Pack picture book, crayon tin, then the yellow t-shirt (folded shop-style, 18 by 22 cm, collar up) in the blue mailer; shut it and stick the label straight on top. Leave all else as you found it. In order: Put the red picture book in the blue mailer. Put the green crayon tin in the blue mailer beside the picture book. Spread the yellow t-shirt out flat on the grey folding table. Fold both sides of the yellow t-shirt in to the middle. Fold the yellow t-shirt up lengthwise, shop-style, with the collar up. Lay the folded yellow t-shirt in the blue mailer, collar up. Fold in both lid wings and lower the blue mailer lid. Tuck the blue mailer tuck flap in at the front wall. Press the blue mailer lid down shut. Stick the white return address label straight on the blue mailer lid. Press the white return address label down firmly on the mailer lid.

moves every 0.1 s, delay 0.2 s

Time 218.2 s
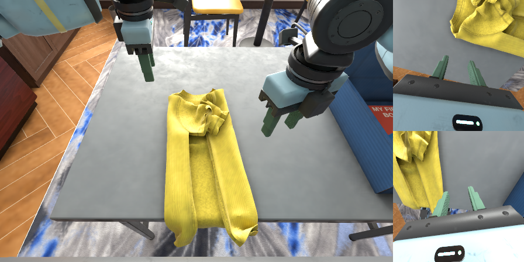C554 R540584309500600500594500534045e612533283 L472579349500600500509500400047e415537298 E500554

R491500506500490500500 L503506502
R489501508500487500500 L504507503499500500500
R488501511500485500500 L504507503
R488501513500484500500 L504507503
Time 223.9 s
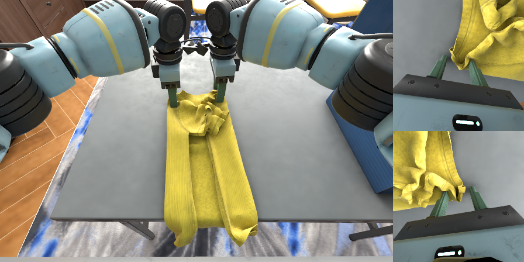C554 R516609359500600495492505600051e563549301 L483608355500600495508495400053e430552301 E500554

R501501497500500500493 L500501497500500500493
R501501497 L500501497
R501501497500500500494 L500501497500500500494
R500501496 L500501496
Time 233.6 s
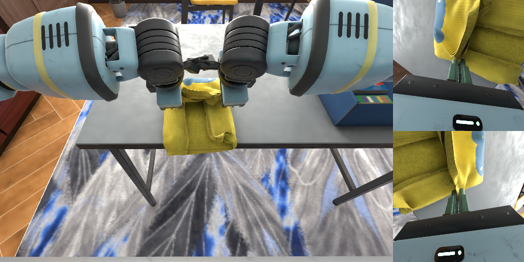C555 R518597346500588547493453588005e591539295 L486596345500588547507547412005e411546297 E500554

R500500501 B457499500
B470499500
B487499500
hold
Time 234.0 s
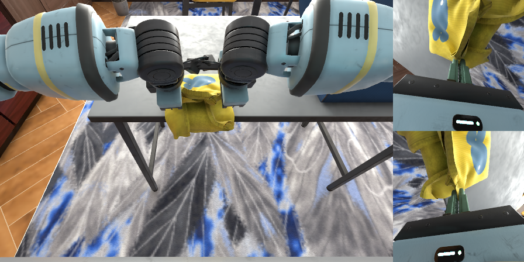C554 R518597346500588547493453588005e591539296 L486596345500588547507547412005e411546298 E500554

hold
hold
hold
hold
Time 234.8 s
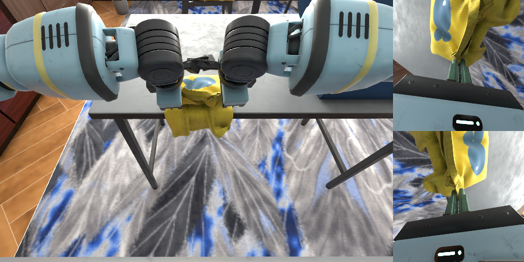C554 R518597346500588547493453588005e591539296 L486596345500588547507547412005e411546297 E500554

E500487
E500477
E500476
hold
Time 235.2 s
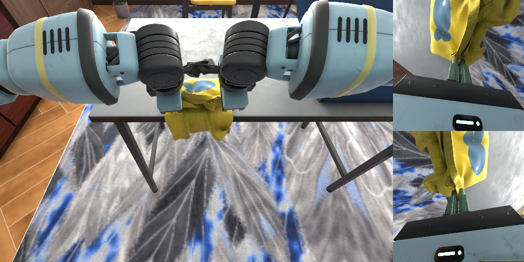C554 R518597346500588547493453588005e591539296 L486596345500588547507547412005e411546297 E500554

hold
hold
hold
hold
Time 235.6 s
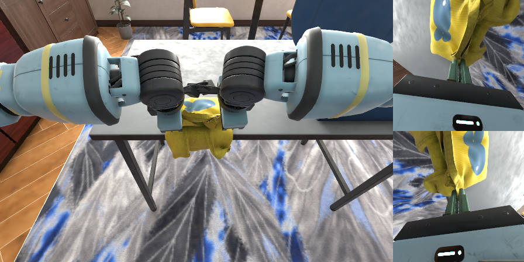C549 R518598345500588547493453588005e591541295 L486597344500588547507547412005e411547297 E500549

hold
hold
hold
hold
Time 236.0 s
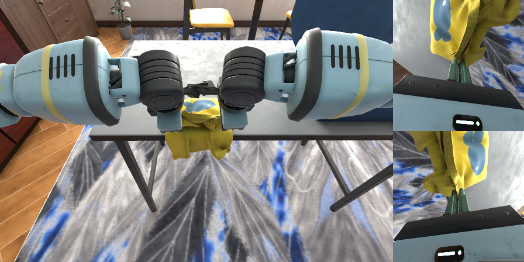C549 R518598345500588547493453588005e591541295 L486597344500588547507547412005e411547297 E500549

hold
hold
hold
hold
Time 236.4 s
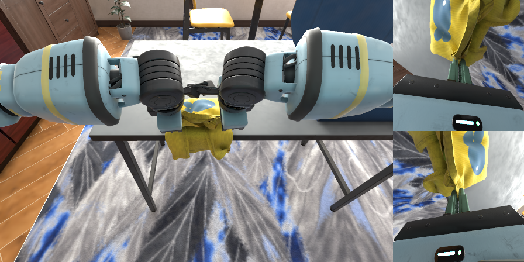C549 R518598345500588547493453588005e591541295 L486597344500588547507547412005e411547297 E500549

hold
hold
hold
hold
hold
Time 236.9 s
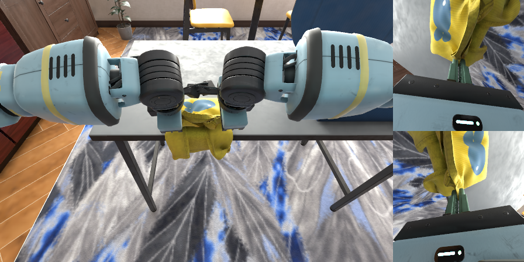C549 R518598345500588547493453588005e591541295 L486597344500588547507547412005e411547297 E500549

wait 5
R500497503499500500500 L500497503499500500500
R499493506 L500493506
R499489509498500500500 L499489509498500500500
R499486511497500500500 L499487511497500500500
R499485514496500500500 L499486513497500500500
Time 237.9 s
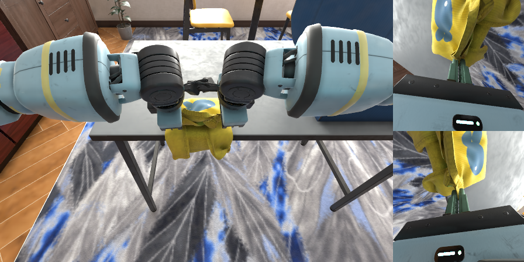C549 R518597346500589546493454589005e591540295 L486596345500589546507546411005e411547297 E500549

R499485516496500500500 L499486514497500500500
R498486517496500500500 L499486516496500500500
R498486517496500500500 L499486516496500500500
R499488517496500500500 L499487517496500500500
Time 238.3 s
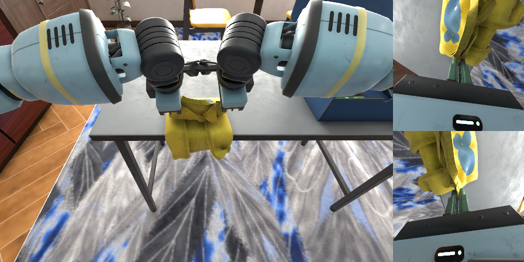C549 R518591352500591541493459591005e587538296 L485590350500591541507541409005e414544298 E500549

R499488518496500500500 L498488517496500500500
R498489518496500500500 L498489517496500500500
R498490518496500500500 L498490517496500500500
R498492518497500500500 L498491517496500500500
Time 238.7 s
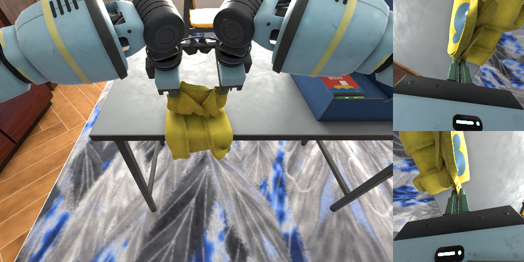C549 R517586359500594535493465593005e581536298 L485585357500593536507535407005e418541299 E500549

R498493516497500500500 L499492515497500500500
R499496512497500500500 L499495511498500500500
R500497508 L499497508
R500499504 L500498504499500500500
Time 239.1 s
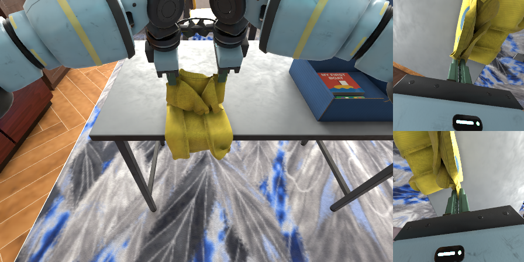C549 R517582367500596529493471595005e573535299 L484581365500596529506529404005e425539300 E500549

hold
hold
hold
hold
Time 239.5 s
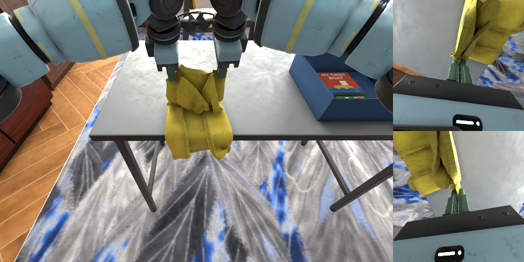C549 R516581370500596528493472596005e570535299 L484580367500596527506527404005e427539300 E500549

R500500500499500500500 B504500500
B516501500
B531502500
B545503501
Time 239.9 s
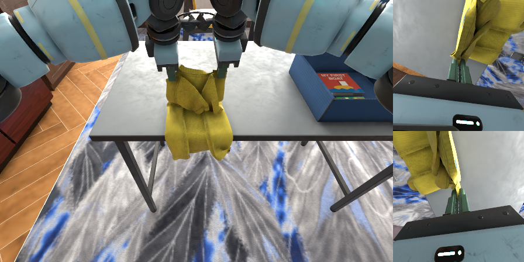C549 R516581370500596528493472596005e570535300 L484580367500596527506527404005e427539300 E500549

B553504501
B555504501
B551504500
B542503500
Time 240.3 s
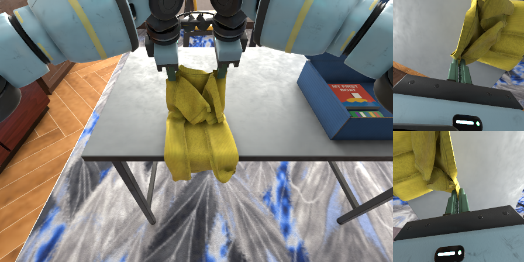C549 R516581370500596527493473596005e570535296 L484580367500596527507527404005e427539296 E500549

B528502500
B512501500
hold
hold
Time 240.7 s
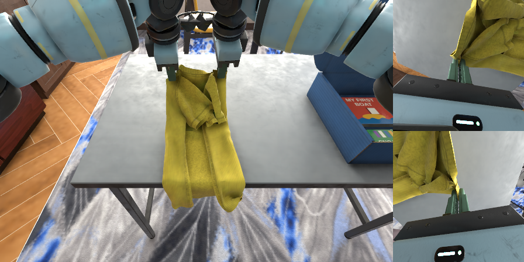C549 R516581369500596527493473596005e570535297 L484580366500596527507527404005e427539298 E500549

hold
hold
hold
hold
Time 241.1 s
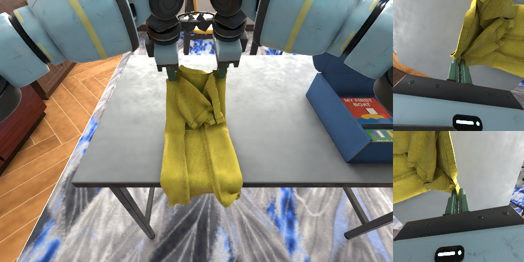C549 R516581370500596527493473596005e570535299 L484580367500596527506527404005e427539300 E500549

hold
hold
hold
hold
hold
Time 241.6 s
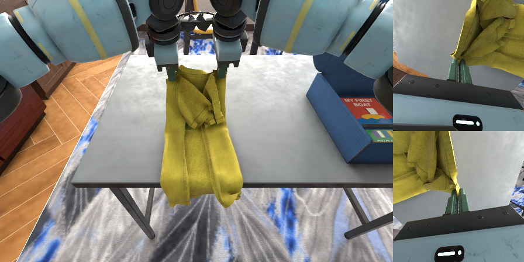C549 R516581370500596527493473596005e570535299 L484580367500596527506527404005e427539300 E500549

R500500502501500500500 L500500502501500500500
R500500505502500500500 L500500505502500500500
R500501507503500500500 L500501508503500500500
R500501508505500500500 L500501509504500500500
R500501510506500500500 L499501511505500500500
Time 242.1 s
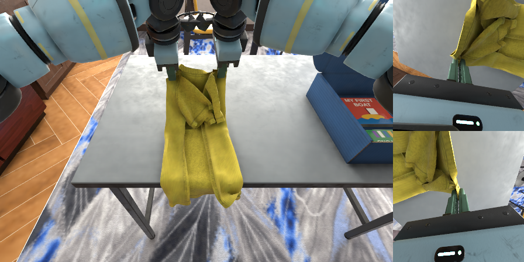C549 R516581371500596529493471596005e569535299 L484580368500596529506529404005e427539300 E500549

R500500511505500500500 L499500512506500500500
R500500510505501500500 L500500511505500500500
R500500508505501500500 L500500509505500500500
R500500506504500500500 L500500506
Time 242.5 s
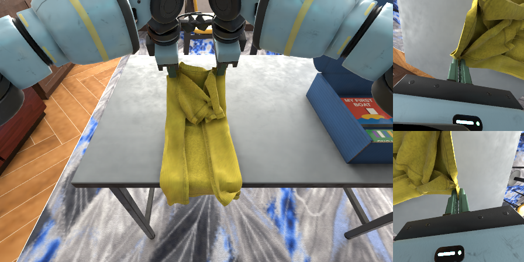C549 R516581374500594535493465594005e569536299 L484580372501594534506534406005e428540300 E500549

R500500505 L500500505503500500500
R500500503501500500500 L500500503
hold
hold
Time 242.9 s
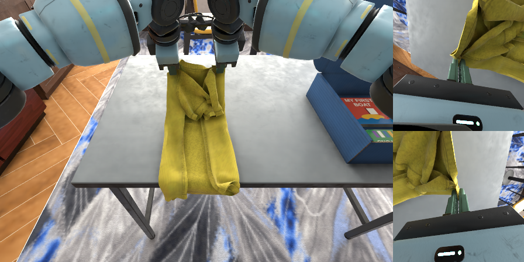C549 R516581378500592540493460591005e569536299 L484580375501592540506540409005e428540300 E500549

hold
hold
hold
R500500499
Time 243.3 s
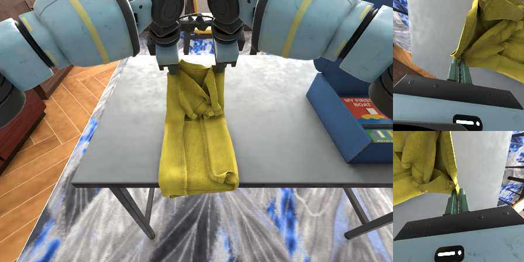C549 R516581378500591541493460591005e569536299 L484580376501591541506541409005e428540300 E500549

hold
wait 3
R500503499499500500500 L500504499498500500500
R500507499497500500500 L500507498497500500500
R499512498495500500500 L499511498495500500500
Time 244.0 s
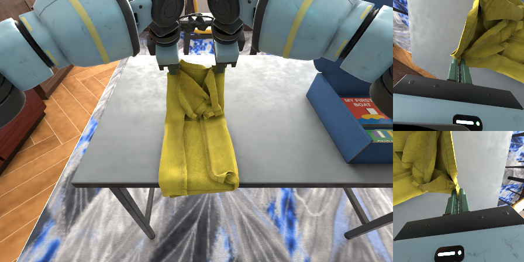C549 R516581377500591540494460591005e569536299 L483580376501591540506540409005e428540300 E500549

R499514498494500500500 L499514497494500501500
R499516497493500500500 L499517496493500500500
R499517497492500500500 L499518496492500500500
R498516498492500500500 L499516496493500500500
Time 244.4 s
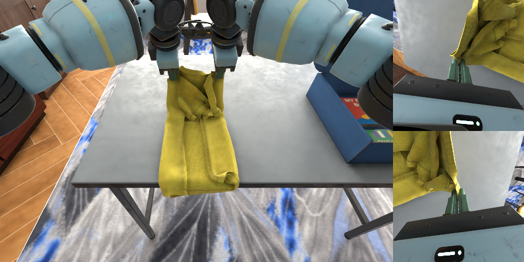C549 R516587377500594533494467594005e567539300 L483586374500594533506533406005e430542300 E500549

R498514498494500500500 L500513496494500500500
R499510498495500500500 L499510497495500500500
R500507498497500500500 L499507498497500500500
R500504499498500500500
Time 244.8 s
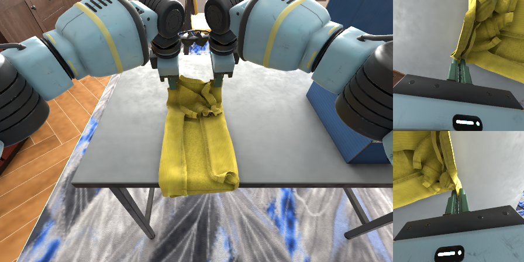C549 R516593376500597523494477597005e561542300 L483592373500597523506523403005e433545301 E500549

L500501500499499500500
hold
hold
hold
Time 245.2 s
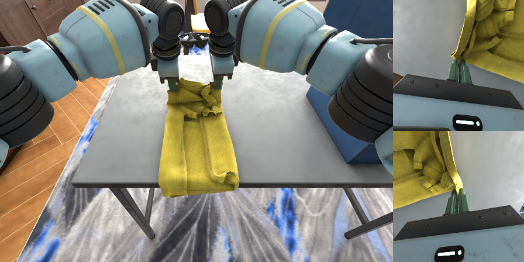C549 R516595375500598521494479598005e559543300 L483594372500598521507521402005e434546301 E500549

B501500500
B509500500
R500500500 B522500499
B532500499
B531500499
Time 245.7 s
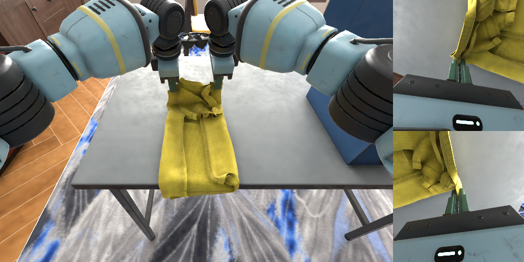C549 R516594376500598521494479598005e559543300 L483593373500598521507521402005e434546301 E500549

B518500500
hold
hold
hold
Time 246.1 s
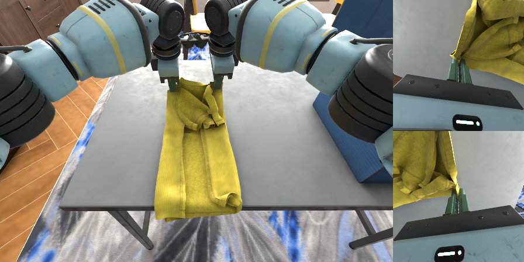C549 R516595375500598520494480598005e559543299 L483594372500598520507520402005e435546299 E500549

hold
hold
hold
hold
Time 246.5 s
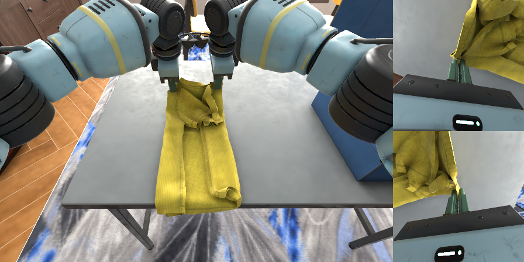C549 R516595375500598521494479598005e559543300 L483594372500598521507521402005e434546300 E500549

hold
hold
R500504501 L500504501
R500507501 L499507501
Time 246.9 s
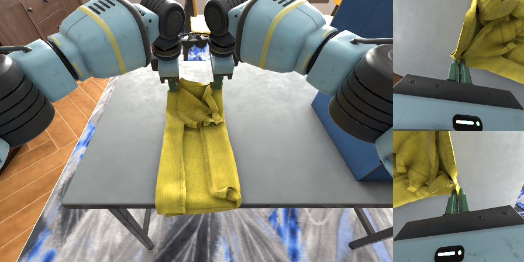C549 R516595375500598521494479598005e559543300 L483594372500598521507521402005e434546301 E500549

R499512502501500500500 L499512501499500500500
R499514503 L499514501
R499517503502500500500 L499516501499500500500
R498518502 L499517502499500500500
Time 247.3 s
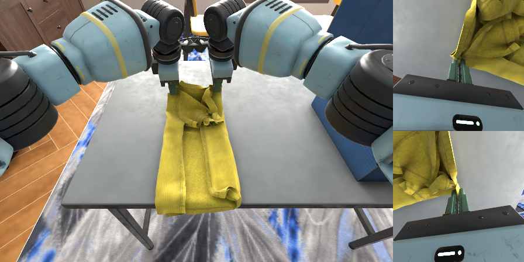C549 R515598376500598521494479598005e559545300 L483596373500598520507520402005e435548301 E500549

R498516502501500500500 L499517502499500500500
R499514503501500500500 L500514501499500500500
R499510502 L499510501499500500500
R499507501 L500507501
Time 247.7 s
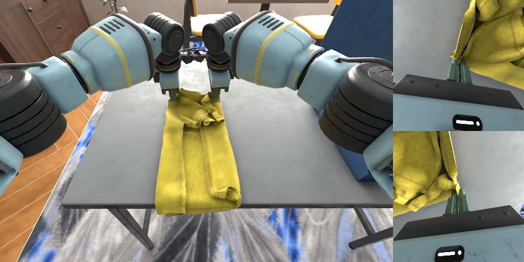C549 R515605377500597523494477597005e558549300 L482604373500598519507519402005e436551300 E500549

L500504500
hold
R500500500
hold
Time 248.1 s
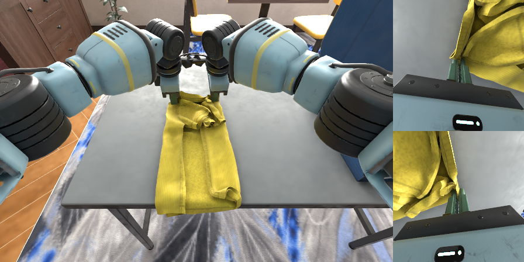C549 R514608377500597524494476597005e557551300 L482607374500598518507518402005e438553300 E500549

hold
L500499501
L500499502500500500518
L500499503
L500497503
L500489503
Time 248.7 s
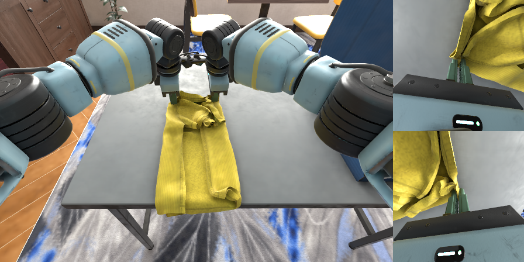C549 R514608377500597524494476597005e557551300 L482607374500598518507518402013e438553300 E500549

L499480503
L499473503
L499471502499499500500
L499478498498493500500
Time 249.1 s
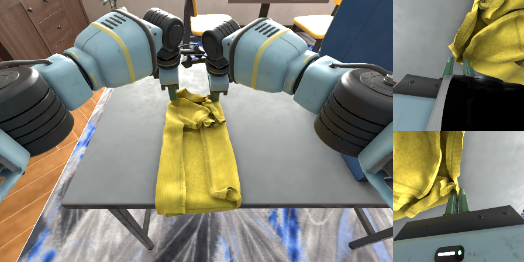C549 R514608377500597524494476597005e557551300 L482601376500598518507518402023e440550301 E500549

L498486492497487499503
L498492484496484499500e486495500
L497493477496484499500e477496500
L497494471496484499500
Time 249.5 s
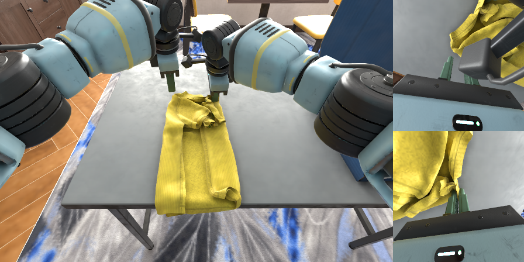C549 R514608377500597524494476597005e557551300 L481593374499599515517515403026e441546301 E500549

L498495467496484498500
L499497464496484498500
L499497462496484498500
L499497461496484498500
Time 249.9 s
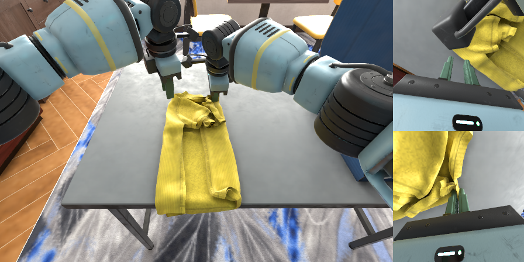C549 R514608377500597524494476597005e557551300 L480589361498600509543509410026e429545300 E500549

L499498462495484498500e479502496
L500499464495484499500
L501500465496484499500
L501501467498484499500
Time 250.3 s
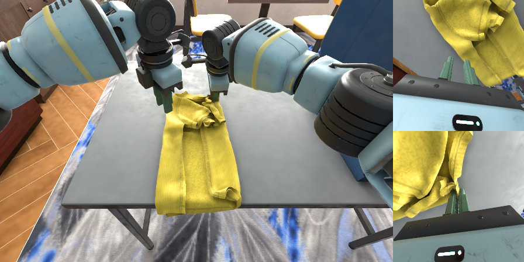C549 R515608378500597524494476597005e557551300 L480588344499600503564503423026e419547299 E500549

L502501470499483499500
L503503471499483500500
L504504471499483500500
L505505470499484500500e494504498
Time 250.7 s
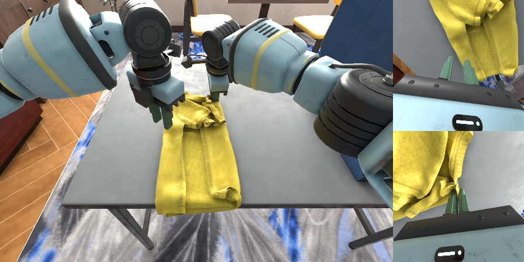C549 R514608378500597524494476597005e557551300 L480589331500600501581501441026e412549297 E500549

L506507470500484500500e494502498
L507507471500483500500e496495499
L508508470499483500500e496493499
L509509470499484499500e500498500
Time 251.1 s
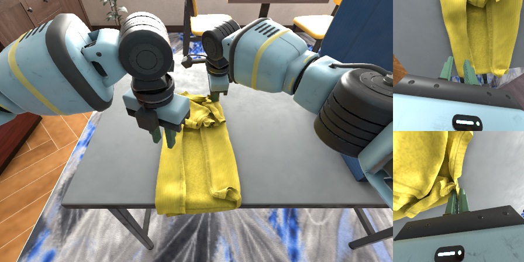C549 R514608377500597524494476597005e557551300 L482591318499600501593501462026e410551296 E500549

L509510471500484499500
L508511474500485500500
L508509477500487500500
L506507482499490500500
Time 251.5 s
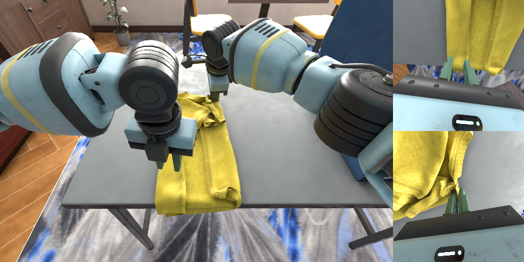C549 R514608377500597524494476597005e557551300 L486595305500600501599500486026e409550296 E500549

L504505488499493500500
L502503494
hold
hold
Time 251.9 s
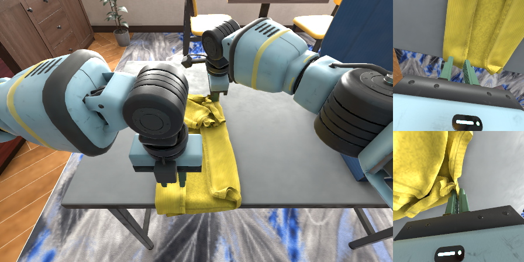C549 R514608377500597524494476597005e557551300 L488598298500600500600500500026e411553297 E500549

L500500500
L500500500500500500503
L501503500
L502506499
L503509499
